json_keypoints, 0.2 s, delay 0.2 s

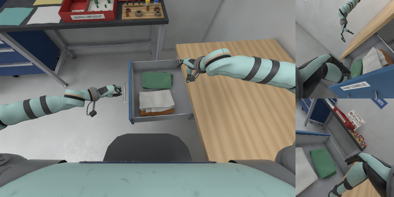R 478 -180 906, 6 2 -100, 93 35 6, 81, tips 12 -10 103, 18 89 104, 4 89 106. L 396 152 837, 24 -38 -89, -52 73 -45, 0, tips 13 -34 105, 18 -43 106, 4 -43 105. Base. Head 0 57. Camera 124 0 1347, 43 0 -90, 0 -100 0
{"right": {"points": [471.2, -182.9, 1026.2, 431.0, -197.8, 903.4, 524.9, -162.4, 909.5], "thumb": [12.4, -9.9, 103.4], "index": [17.7, 89.3, 104.2], "middle": [3.5, 89.3, 105.6]}, "left": {"points": [366.3, 197.4, 944.0, 390.4, 159.2, 832.3, 400.7, 144.6, 841.3], "thumb": [12.7, -33.9, 104.9], "index": [17.8, -43.2, 105.8], "middle": [3.7, -43.1, 105.4]}, "base": [0.0, 0.0, 0.000], "head": [0.000, 0.998]}

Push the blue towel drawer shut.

{"right": {"points": [454.0, -208.8, 1051.4, 419.6, -222.6, 926.6, 512.3, -185.0, 937.5], "thumb": [12.5, -10.3, 103.7], "index": [17.6, 89.1, 104.2], "middle": [3.6, 89.5, 105.5]}, "left": {"points": [344.5, 226.8, 897.8, 368.8, 166.9, 796.2, 375.1, 152.3, 808.3], "thumb": [13.5, -41.7, 102.1], "index": [17.0, -37.2, 104.0], "middle": [3.7, -40.5, 104.4]}, "base": [0.1, 0.1, 0.000]}
